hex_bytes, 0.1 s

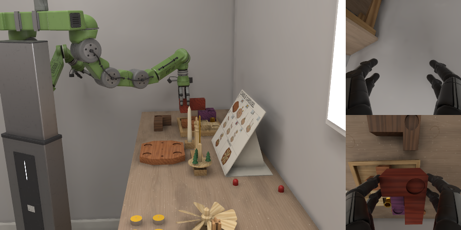R 52 493 2035, 3 100 0, -6 1 100, 92, tips 18 -53 148, 18 55 147, -18 55 147, -18 -54 148. L -528 365 2252, 41 65 65, -85 0 53, 112, tips 18 64 147, 18 -64 147, -18 -64 147, -18 64 146. Base. Camera 638, -1 27 96, 100 2 0

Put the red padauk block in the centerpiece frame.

7FD7FF81D8008008006288008008008008008008008008008008008008008008008008008001C0800800800800800800800800800800800800800800800
